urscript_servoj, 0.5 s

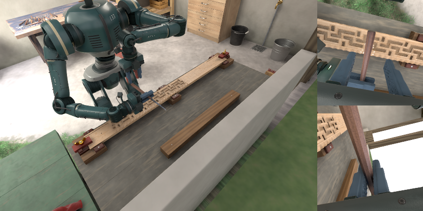R joints 24 25 -37 91 120 -53 8, 446 18 983, 5 100 1, 1 -1 100, 11. L joints 88 15 -83 109 92 -98 94, 351 -4 1045, -1 1 -100, 1 100 1, 50. Torso joints 446. Base. Camera 985 -345 1576, -55 41 -73, 65 76 -6
servoj([0.4158, 0.4316, -0.6455, 1.5894, 2.0886, -0.9335, 0.1323]) # right
rq_move(230) # right
servoj([1.5421, 0.2682, -1.4403, 1.9106, 1.5974, -1.7085, 1.6361]) # left
rq_move(138) # left
set_torso([0.446])
set_base([0.000, 0.000, 0.0000])

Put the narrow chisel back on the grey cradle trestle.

servoj([0.4153, 0.4324, -0.6456, 1.5909, 2.0883, -0.9329, 0.1328]) # right
rq_move(254) # right
servoj([1.4569, 0.2621, -1.5181, 1.9032, 1.4843, -1.6388, 1.6292]) # left
